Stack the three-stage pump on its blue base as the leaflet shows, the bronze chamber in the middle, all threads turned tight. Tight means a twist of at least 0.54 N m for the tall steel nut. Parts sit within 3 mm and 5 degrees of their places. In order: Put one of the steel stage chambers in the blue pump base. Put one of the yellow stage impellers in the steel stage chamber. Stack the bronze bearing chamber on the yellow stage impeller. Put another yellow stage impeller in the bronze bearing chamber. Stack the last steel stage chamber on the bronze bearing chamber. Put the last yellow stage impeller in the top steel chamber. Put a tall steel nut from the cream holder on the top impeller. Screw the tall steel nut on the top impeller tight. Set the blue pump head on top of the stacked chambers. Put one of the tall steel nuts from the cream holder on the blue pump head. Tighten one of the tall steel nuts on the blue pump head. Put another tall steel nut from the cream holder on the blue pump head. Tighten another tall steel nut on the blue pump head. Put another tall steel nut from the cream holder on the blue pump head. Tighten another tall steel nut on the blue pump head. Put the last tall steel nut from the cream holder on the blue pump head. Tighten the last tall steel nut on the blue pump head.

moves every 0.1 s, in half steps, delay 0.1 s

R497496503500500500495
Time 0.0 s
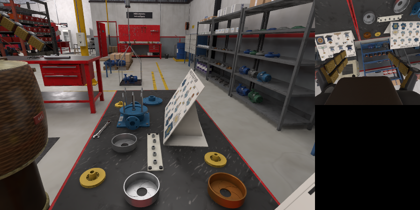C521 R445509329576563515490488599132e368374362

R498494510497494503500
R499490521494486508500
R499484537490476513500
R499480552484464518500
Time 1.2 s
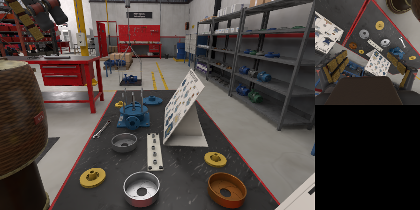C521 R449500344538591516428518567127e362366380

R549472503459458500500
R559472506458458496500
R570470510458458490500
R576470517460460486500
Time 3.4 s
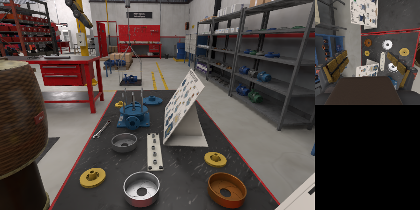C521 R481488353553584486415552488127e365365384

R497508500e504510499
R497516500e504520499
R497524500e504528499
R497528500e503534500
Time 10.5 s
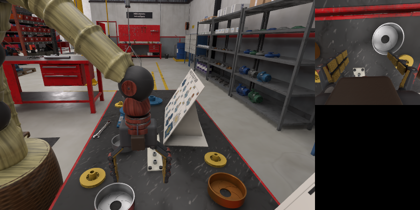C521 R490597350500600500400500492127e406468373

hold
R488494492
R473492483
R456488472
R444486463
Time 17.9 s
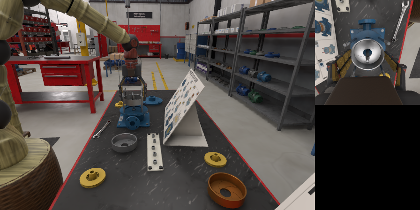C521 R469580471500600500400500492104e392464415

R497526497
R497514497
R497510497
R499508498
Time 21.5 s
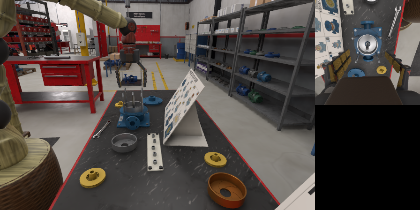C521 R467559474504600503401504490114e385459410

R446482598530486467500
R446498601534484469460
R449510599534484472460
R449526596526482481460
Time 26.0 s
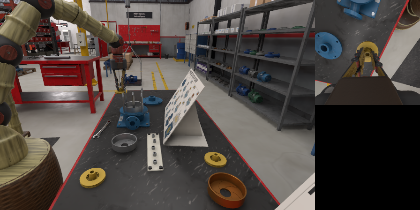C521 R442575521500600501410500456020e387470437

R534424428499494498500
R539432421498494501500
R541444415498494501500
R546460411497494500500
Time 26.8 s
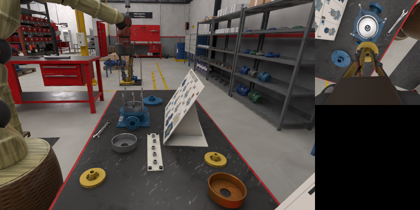C521 R460554488500600501414500449020e385461416

R539510419497494500500
R525522448
R511526475
R501518492
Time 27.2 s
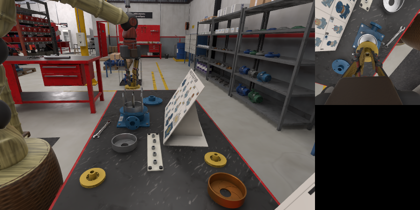C521 R469557472500600500416500446020e387461411

hold
hold
hold
hold
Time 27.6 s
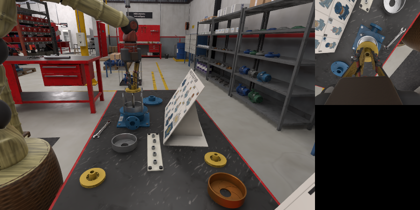C521 R469559471500600499416500446020e387461411

R499502498
R497510500500496500500
R496518498
R496522498
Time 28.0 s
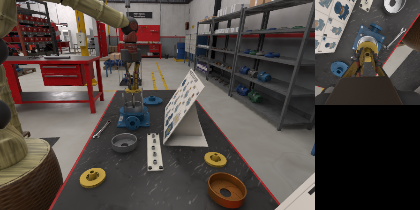C521 R469560471500600500416500445020e388461411

R497524497
R497524497
R497522497
R499522498
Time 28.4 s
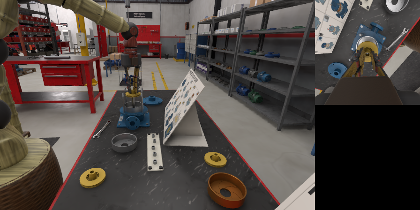C521 R469566471500600499417499445020e389462412

R499522498
R499524498
R499524498
R499524498
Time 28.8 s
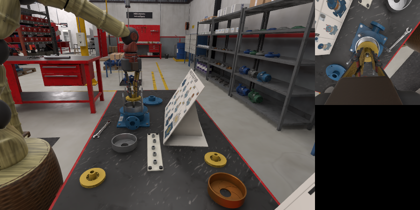C521 R469571471500600499417500445020e390463413

R499522498
R499522498
R500522497
R500524497
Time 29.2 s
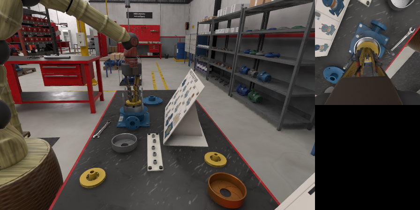C521 R469577471500600499417500445020e392464415

R499522498
R499522498
R499518498
R499514498
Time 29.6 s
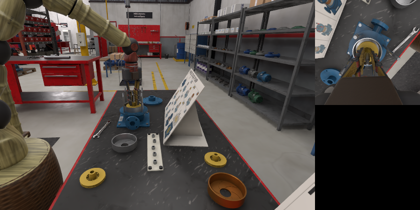C521 R469583471500600499417499445020e393465416

R499508498
hold
hold
R499496498
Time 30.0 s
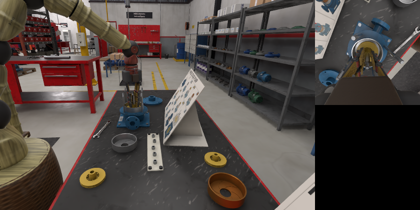C521 R469585471500600499417499445020e394466416

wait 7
R499496498500500500512
hold
R499498498502500499500
hold
hold
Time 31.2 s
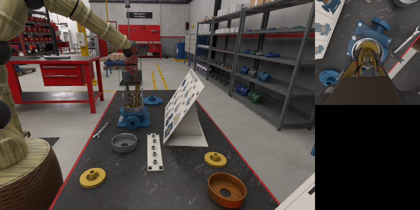C521 R469585471500600500417500445032e394466416

hold
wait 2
R497476497
R497452497
R499420498
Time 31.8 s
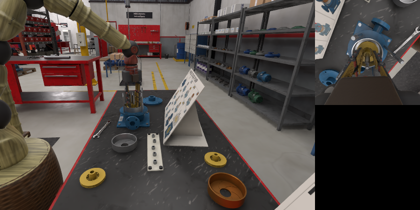C521 R469583471500600500417500445032e392464415

R498402494502500499540
R503392485503500497540
R507398468506502492540
R519432438512506480540
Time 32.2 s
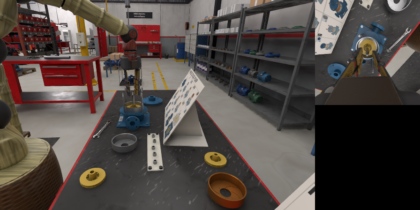C521 R469563470502600502417503445032e385460408

R530464408519510466540
R535484391521510459540
R535490388518510459540
R536498390511512460540
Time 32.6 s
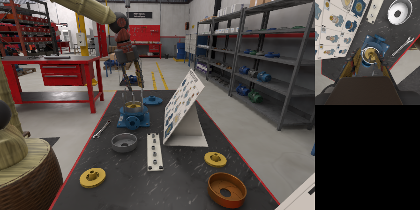C521 R475556454522597513417526451049e372456397

R538504391508512462540
R538510391503512469540
R535516388499514477540
R536522390496514485540
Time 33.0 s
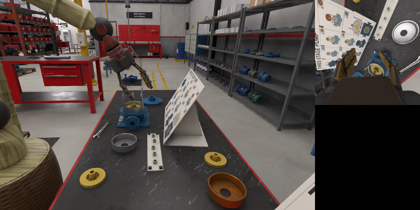C521 R483557432547586518423550461084e360455389

R539528393494514489534
R547530397494516492500
R552532400493516495500
R562532405493514498500
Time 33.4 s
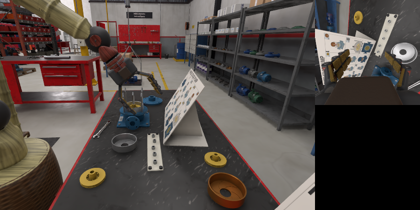C521 R494563408556582510423556468124e366456388

R567534409493512498500
R571534413495512497500
R575532418495512497500
R579530420494512499500
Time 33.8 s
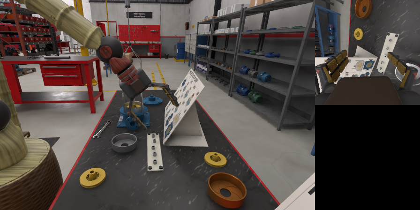C521 R506570392557582504421555472127e377458387

R580530421497512503500
R580530424498512507500
R580530424500510513500
R578532425502510522500
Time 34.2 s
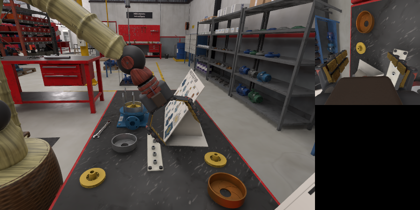C521 R524576376554584498418553478127e396464384

R578534425503512529500
R575532431503510532500
R570530437504508533500
R558534445504508533500
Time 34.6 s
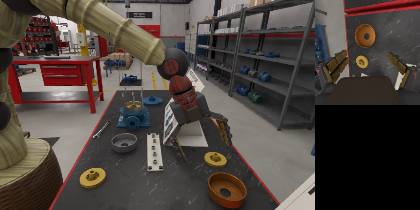C521 R541583361536593496407535485127e420476377

R546542455504508533500
R535546466505506532500
R519542479504504527500
R506536492504502520500
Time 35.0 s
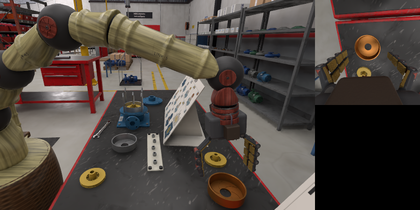C521 R552592351510599499401510491127e443499371

R498518501502500512500
hold
hold
Re506524501
